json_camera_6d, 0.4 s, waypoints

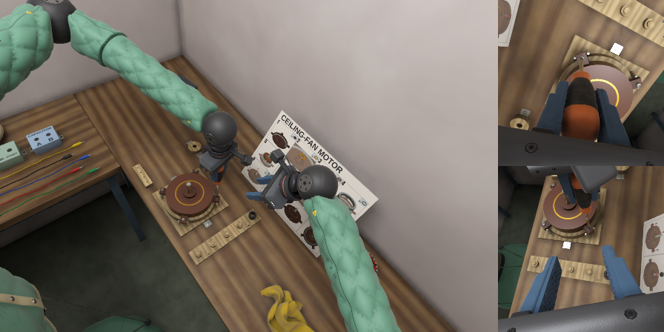R 20 61 811, -63 10 77, 53 -68 51, 46. L -93 24 911, -10 56 82, -63 61 -49, 29. Base. Camera 1801, 10 -56 -82
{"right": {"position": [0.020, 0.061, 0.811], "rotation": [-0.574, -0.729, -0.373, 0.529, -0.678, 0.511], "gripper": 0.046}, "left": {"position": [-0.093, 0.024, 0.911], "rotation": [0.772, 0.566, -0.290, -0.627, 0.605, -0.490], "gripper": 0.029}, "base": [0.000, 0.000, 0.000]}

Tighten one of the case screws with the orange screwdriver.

{"right": {"position": [0.020, 0.061, 0.811], "rotation": [-0.573, -0.730, -0.372, 0.529, -0.676, 0.512], "gripper": 0.046}, "left": {"position": [-0.093, 0.028, 0.913], "rotation": [-0.017, 0.825, -0.565, -0.995, -0.073, -0.075], "gripper": 0.019}, "base": [0.000, 0.000, 0.000]}
